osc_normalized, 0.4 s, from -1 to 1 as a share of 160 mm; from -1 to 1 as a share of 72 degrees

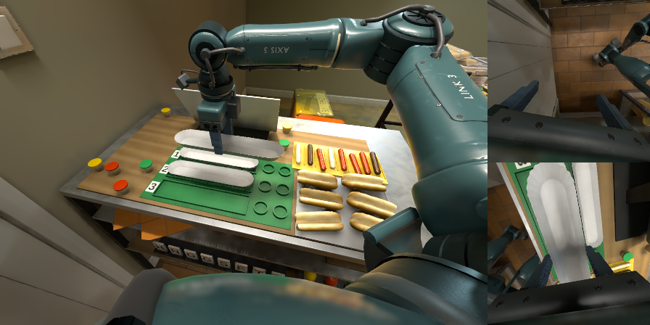R 473 -142 189, 5 -6 -100, 78 -62 7, 64. L 288 387 111, 1 0 -100, -80 -60 -1, 110. Base. Head -24 44. Camera 104 -33 478, 66 -29 -70, -41 -91 0

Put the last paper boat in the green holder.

[-0.071, 0.481, -0.581, 0.001, -0.001, 0.014, -0.15, 0.000, 0.000, 0.000, 0.000, 0.000, 0.000, -1.00, 0.000, 0.000, 0.000, 0.000, 0.000]
